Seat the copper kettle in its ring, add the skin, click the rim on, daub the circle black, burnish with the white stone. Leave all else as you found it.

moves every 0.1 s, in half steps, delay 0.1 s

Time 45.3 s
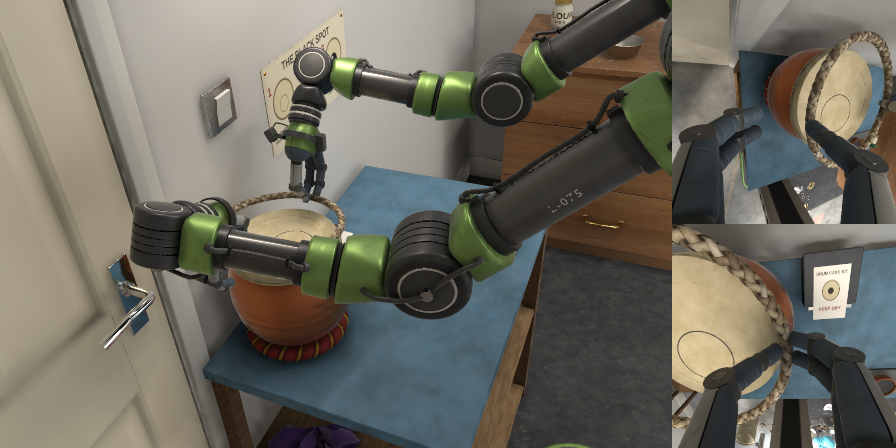C536 R476674512497600494542506590005t500491643i512513646m488513646e568623505 L448665450504590543544460580045t500532645i512470646m488469646e524627396

hold
R506498501502500502500
R508500500506500501500
R508502500512500500500
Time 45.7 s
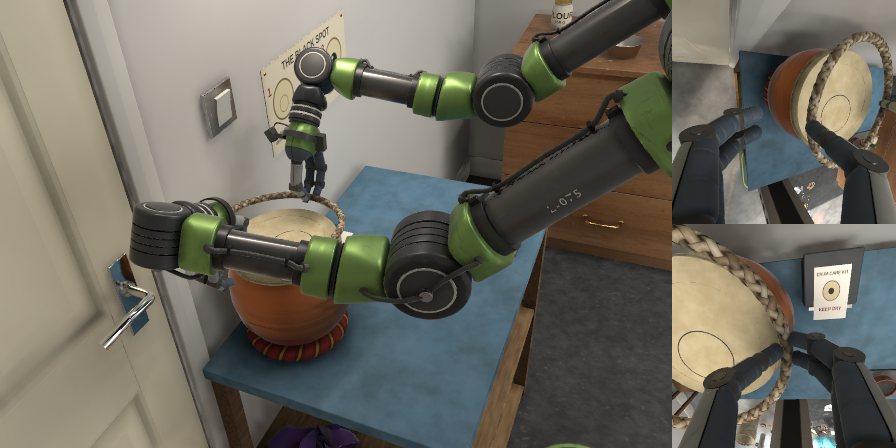C536 R476674512497600494542506590005t500491643i512513646m488513646e569623505 L448665450504590543544460580045t500532645i512470646m488469646e523627396

R508502500514500499500
R508506500514500499500t500536473i500463476m500464477
R508514500510500500500
R506520499508500500500
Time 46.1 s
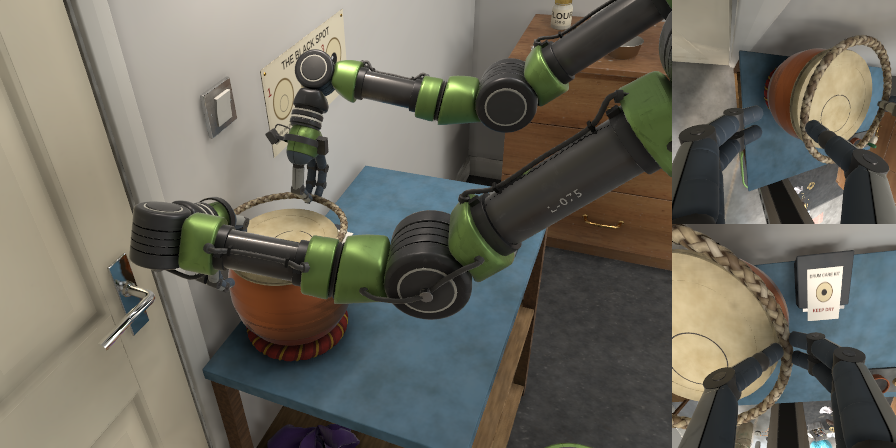C536 R477675512498600502542500591005t500491643i512513646m488513646e570625503 L448665450504590543544460580045t500532645i512470646m488469646e523627396

R506524501
R504522501t500521489i500480490m500480491
Rt500501500i500499500m500499500
Rt500499500i500501500m500501500
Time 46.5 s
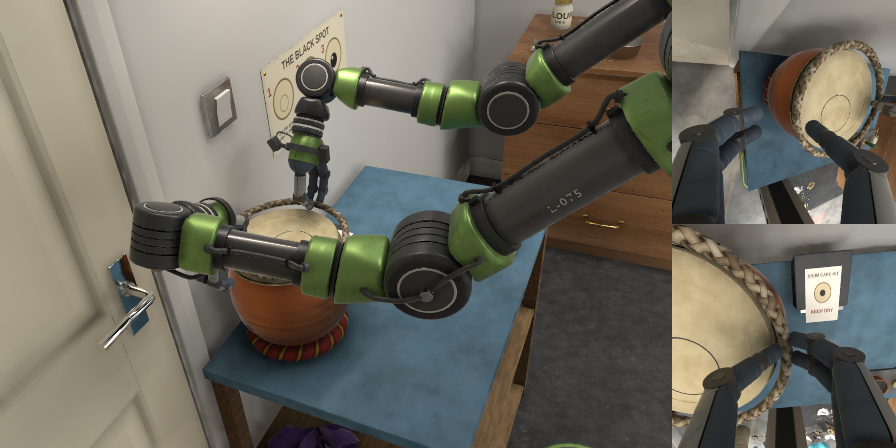C536 R478678512498600505542497591006t500490644i512513646m488514646e570626502 L448665450504590543544460580045t500532645i512470646m488469646e523627396

Rt500497500i500502500m500502500
Rt500496500i500502500m500502500
Rt500490501i500507500m500507500
Rt500486502i500508500m500508500
